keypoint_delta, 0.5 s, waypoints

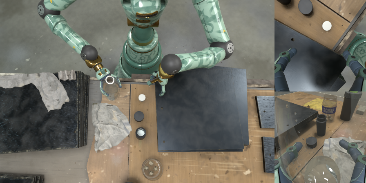R -96 818 265, 55 33 -77, -80 -7 -60, 51, tips 0 -30 96, 0 31 96. L 72 807 276, -21 97 -11, -45 0 89, 64, tips 0 37 96, 0 -37 97. Camera 978, 0 95 30, 100 0 0

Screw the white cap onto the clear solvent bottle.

R496552525490496491513503510t500517498i500479497 L426574484547507524548508525t500500500i500501501
